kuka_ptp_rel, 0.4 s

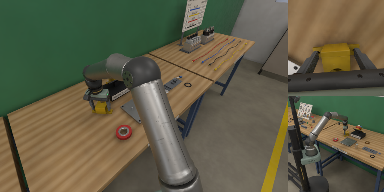R joints -9 39 20 82 -12 64 -129, 581 226 35, -5 2 -100, 35 94 0, 82. Torso joints 455. Base. Head -15 42. Camera 13 128 593, 72 -20 -67, -26 -96 0

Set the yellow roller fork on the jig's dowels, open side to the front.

PTP_REL {A1 0.34, A2 -0.10, A3 0.22, A4 0.45, A5 0.25, A6 -0.63, A7 -0.22}
GRIP(42.0)
